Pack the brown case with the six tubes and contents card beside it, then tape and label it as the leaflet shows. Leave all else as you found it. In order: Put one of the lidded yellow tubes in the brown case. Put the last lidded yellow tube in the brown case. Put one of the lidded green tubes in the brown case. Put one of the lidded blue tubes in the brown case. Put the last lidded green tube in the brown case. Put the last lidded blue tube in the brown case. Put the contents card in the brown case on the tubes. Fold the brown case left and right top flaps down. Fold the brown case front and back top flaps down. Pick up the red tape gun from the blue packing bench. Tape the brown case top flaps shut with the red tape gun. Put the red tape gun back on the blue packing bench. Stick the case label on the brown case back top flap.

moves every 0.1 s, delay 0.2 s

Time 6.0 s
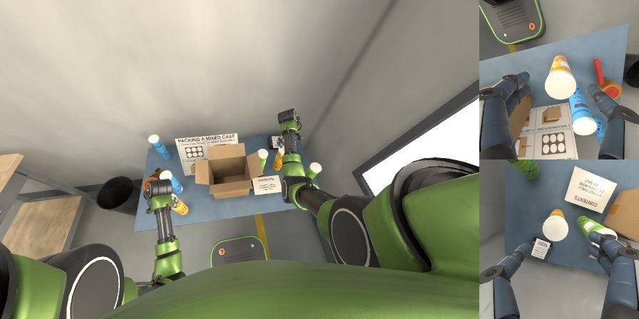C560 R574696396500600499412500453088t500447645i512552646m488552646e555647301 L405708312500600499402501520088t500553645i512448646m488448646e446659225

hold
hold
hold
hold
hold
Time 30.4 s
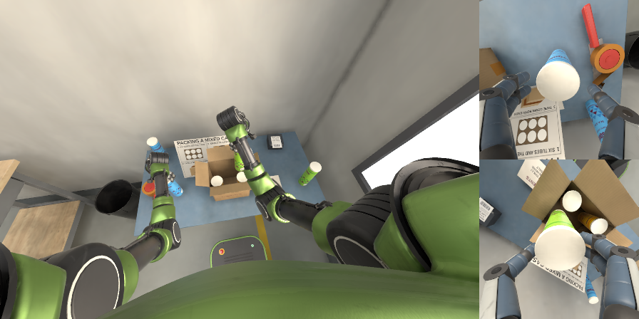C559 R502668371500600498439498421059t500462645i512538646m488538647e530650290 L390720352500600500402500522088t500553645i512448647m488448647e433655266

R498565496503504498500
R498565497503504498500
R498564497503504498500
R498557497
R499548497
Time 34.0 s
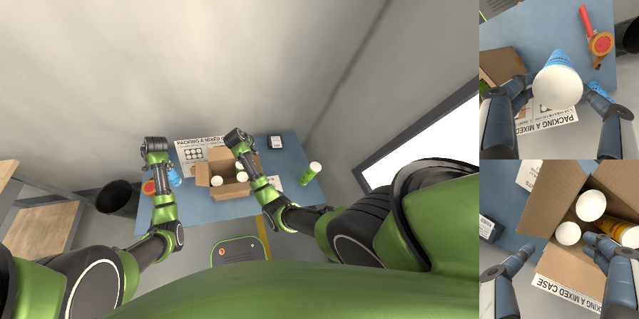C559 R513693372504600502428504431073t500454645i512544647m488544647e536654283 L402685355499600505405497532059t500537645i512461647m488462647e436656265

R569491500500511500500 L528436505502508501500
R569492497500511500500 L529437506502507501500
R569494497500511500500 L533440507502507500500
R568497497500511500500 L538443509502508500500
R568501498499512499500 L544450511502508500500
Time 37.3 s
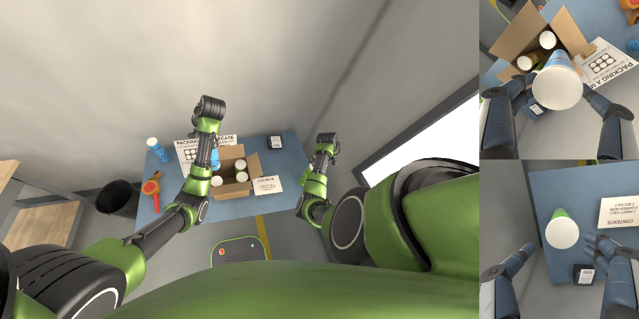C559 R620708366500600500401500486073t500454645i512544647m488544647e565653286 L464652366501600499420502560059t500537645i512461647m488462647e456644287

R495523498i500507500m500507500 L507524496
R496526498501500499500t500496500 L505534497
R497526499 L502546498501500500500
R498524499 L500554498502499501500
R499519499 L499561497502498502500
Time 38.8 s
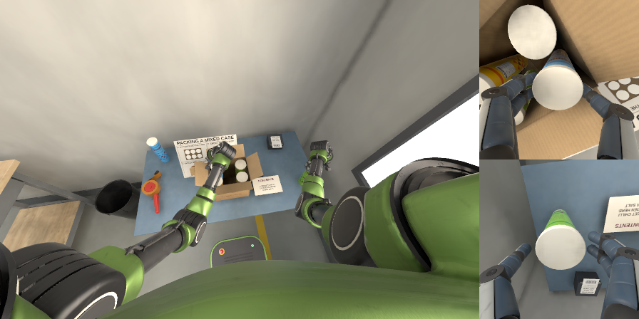C559 R619723366500600500401500486087t500447646i512552647m488552647e565653286 L467712365494600503416494553059t500537645i512461647m488462647e454652273

L499516499
L499508499
hold
hold
hold
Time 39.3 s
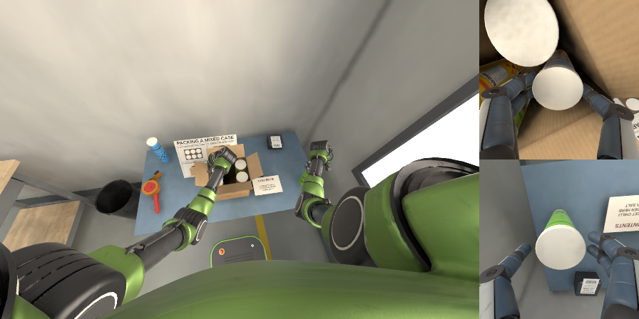C559 R619723366500600500401500486087t500447646i512552647m488552647e565653286 L467721365494600503415493553059t500537645i512461647m488462647e455652274

Rt500508500i500492500m500492500 Lt500493499i500506499m500506499
Rt500511500i500488500m500488500 Lt500501500i500501500m500501500
Rt500511500i500488500m500488500 Lt500502500i500499500m500499500
Rt500511500i500489500m500489500 Lt500502500i500497500m500497500
Rt500507500i500495500m500495500 Lt500503500i500496500m500496500
Rt500500499i500499500m500499500 Lt500506500i500494500m500494500
Rt500509498i500493499m500493499 Li500497500m500496500
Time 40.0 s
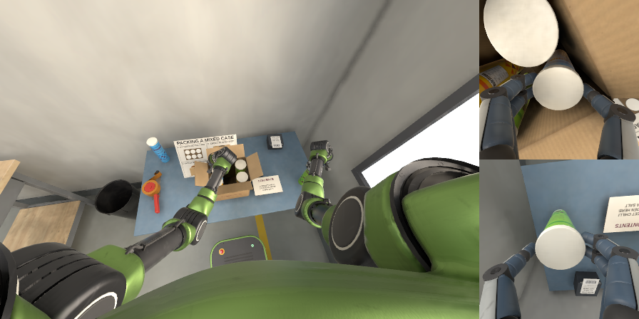C559 R619723366500600500401500486064t500459646i512540647m488540647e565653286 L467721365494600503415493553063t500540645i512460647m488460647e455652274

Rt500518496i500486498m500486498
R499498499t500524495i500481497m500481497
Rt500521496i500483497m500483497
R499491499t500519496i500482497m500482497 L499495499
R499480499t500517497i500484497m500484497 L499486499
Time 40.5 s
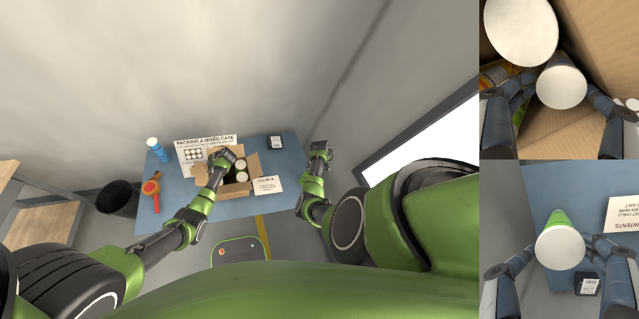C559 R619723366500600500401500486058t500462645i512538646m488538647e565653286 L467721365494600503415493553073t500546645i512455647m488456647e455652274

R494465498501499500500t500516498i500485498m500485498 L499473499
R486452496501497500500t500514498i500486498m500486498 L499459498
R476445494502495499500m500487498 L497448499
R467442493503493499500t500514498i500487498 L493440501499501499500
R462442492504492499500 L481443507498502499500
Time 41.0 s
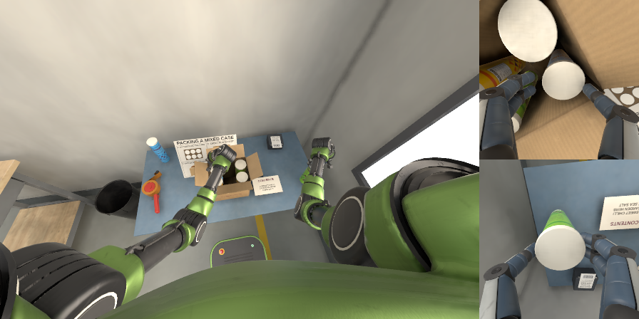C560 R617714366500600501401501485059t500462645i512538646m488538647e564654284 L467714365494600503415493553073t500546645i512455647m488456647e454652273

R460442492504492499500 L465453514497503498500
R460443493504492499500 L450467520497504498500
R459443493504492499500 L440478522497505498500
R459443493504491499500 L436486523497506499500
R459443492504491499500 L434494522498506499500
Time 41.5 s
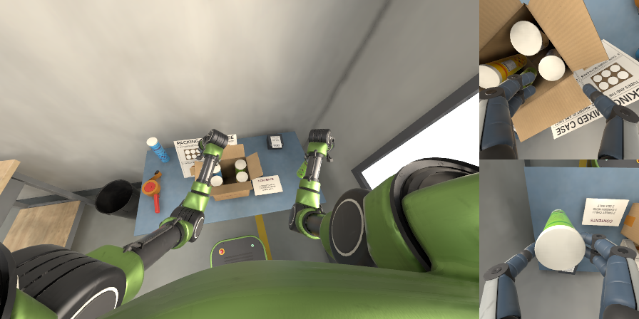C559 R603690364502600507403504474059t500462645i512538646m488538647e558657277 L457693369496600501417496556073t500546645i512455647m488456647e451651277

R459443492504491499500 L435501522499505500500
R459443492504492499500 L435509522500505500500
R458444493504491499500 L437516522501504500500
R456446495503490499500 L438524521501504500500
R452450497503489500500 L440529519501503499500
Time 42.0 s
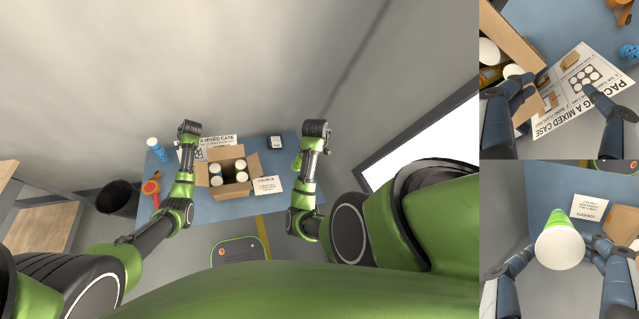C559 R586666362503599513408508463059t500462645i512538646m488538647e554657275 L431691380497600497422500562073t500546645i512455647m488456647e443647285

R448454498502488500500 L441533515502503499500
R444460499502486500500 L446532511502502499500
R440466499502484500500 L454527506502502499500
R436473499501483500500 L466519503502501499500
R434480498500482500500 L479512500
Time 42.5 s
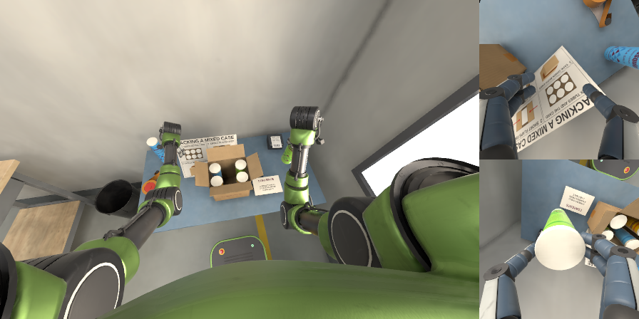C560 R566646361502598518415511449059t500462645i512538646m488538647e550655282 L406703389499600498425500566073t500546645i512455647m488456647e433642292

R433486496499481500500 L490505499
R433492494499480501500 L497502499501500500500
R433496492499480501500
R433498489498480501500
R434499485498480500500
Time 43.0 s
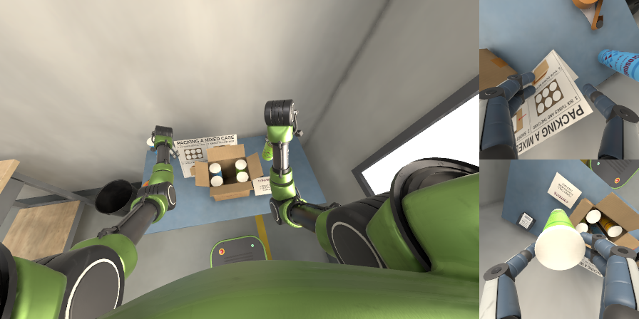C559 R538638362498598518431512428059t500462645i512538646m488538647e542653287 L397709390500600499425500567073t500546645i512455647m488456647e429639295

R434499482498480500500
R435500479498481500500
R437502476498481500500
R443510477496484499500
R450522480492488497500
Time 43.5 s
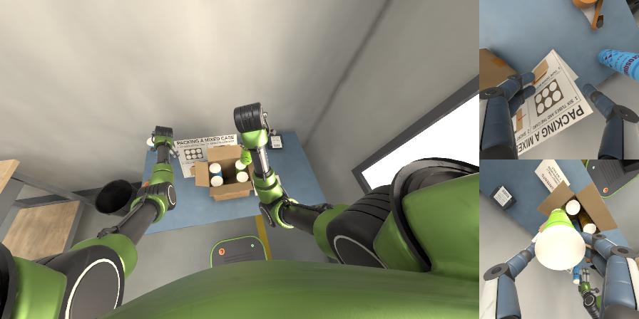C559 R510638357494599514455510411059t500462645i512538646m488538647e532652286 L397709390500600499425500567073t500546645i512455647m488456647e429639295

R460530486490493495500
R471531491490496495500
R482524496493499496500
R490515498496500498500
R496507498498500499500
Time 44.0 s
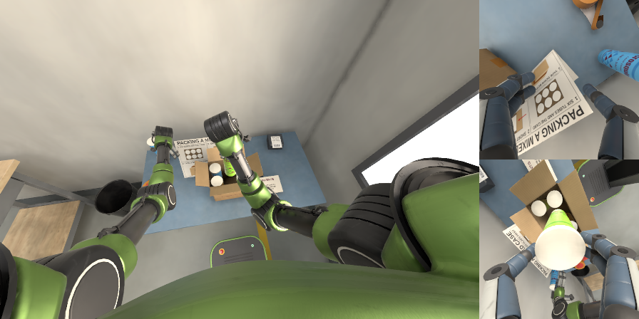C559 R489647350497600503470502404059t500462645i512538646m488538647e526651284 L397709390500600500425500567073t500546645i512455647m488456647e429639295

L501498498
R501500498
hold
hold
hold
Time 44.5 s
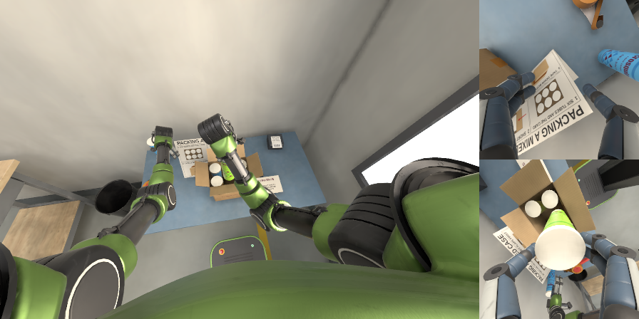C559 R486651349500600498471498404059t500462645i512538646m488538647e525651283 L397709390500600500425500567073t500546645i512455647m488456647e429640295

hold
R502499499t500513499i500488498 L502499499
R503500499 L503498499
hold
hold
L501499499
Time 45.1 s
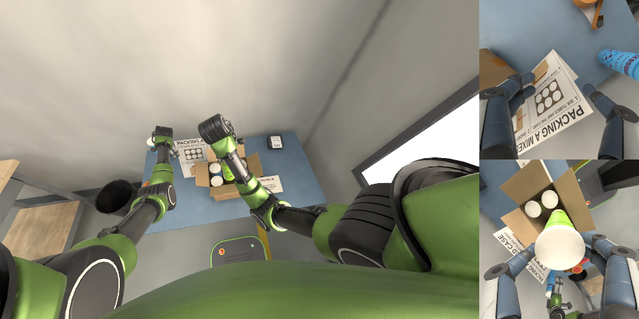C559 R486652349500600498471498404059t500462645i512538646m488538646e525651283 L397709390500600500425500567073t500546645i512455647m488456647e429640295

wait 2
R500504504500504500500
R498510509500507500500
R498522511500508501500
R498532508500506501500
R500545504499503500500
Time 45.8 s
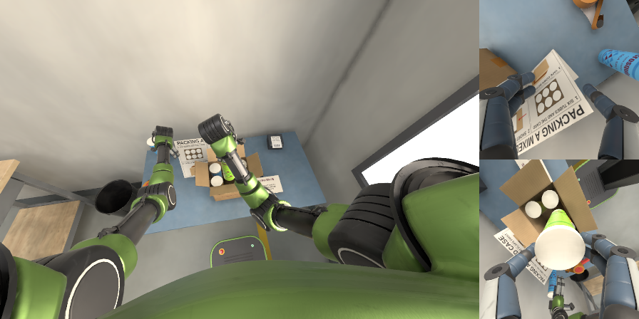C559 R486653351500600498468498405059t500462645i512538646m488538646e525651284 L397709390500600500425500567073t500546645i512455647m488456647e429639295

R502554502498501500500
R503561501497500500500
R503565502496500501500
R503568502496500501500
R503569502495500501500
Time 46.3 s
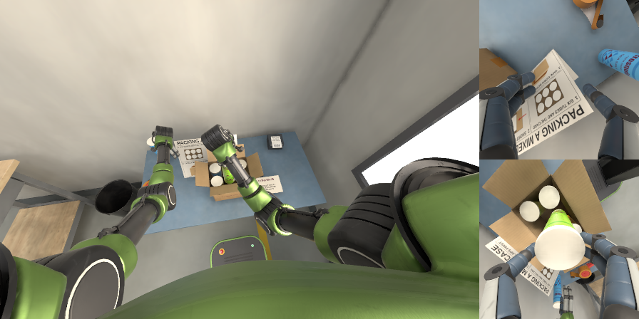C559 R486672354499600496463496407059t500462645i512538646m488538646e529654279 L397709390500600500425500567073t500546645i512455647m488456647e429640295

R503569502496500501500
R503567502496500501500
R503561501497500500500
R503552501498500500500
R502542500
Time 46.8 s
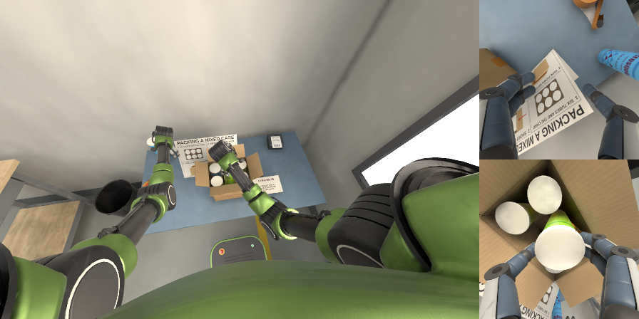C559 R487702355499599489463489408059t500462645i512538646m488537646e533655276 L397709390500600500425500567073t500546645i512455647m488456647e429639295

R501534499
R501525499500500501500
R501517499
R501509499
hold
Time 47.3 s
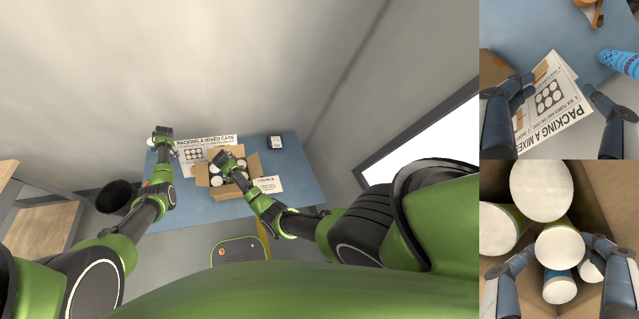C559 R487720355499599487463487408059t500462645i512538646m488537646e533655277 L397709390500600500425500567073t500546645i512455647m488456647e429640295

hold
hold
Rt500507499i500494499m500494499
Rt500499500i500500501m500499500
Rt500498500i500501500m500501500
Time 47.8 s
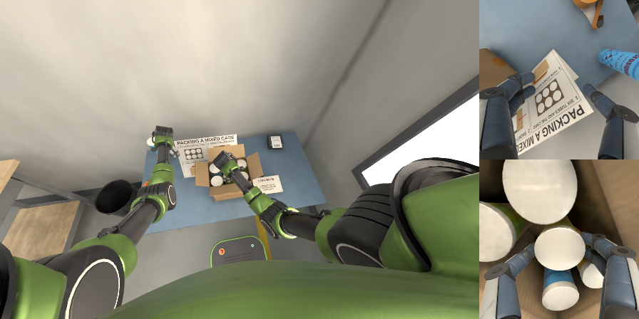C559 R487722356498599487463487408059t500461645i512538646m488538646e533655278 L397709390500600500425500567073t500546645i512455647m488456647e429639295

Rt500497500i500503500m500503500
Rt500497500i500504500m500504500
Rt500495500i500505500m500506500
Rm500504500
hold
L501499499
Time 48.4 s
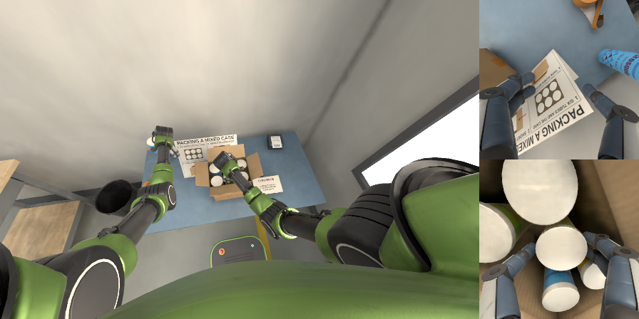C559 R487723355498599487463487408071t500455645i512543647m488543646e533655277 L397709390500600500425500567073t500546645i512455647m488456647e429639295

hold
R501494499
R501486499
R501473499
R500461499
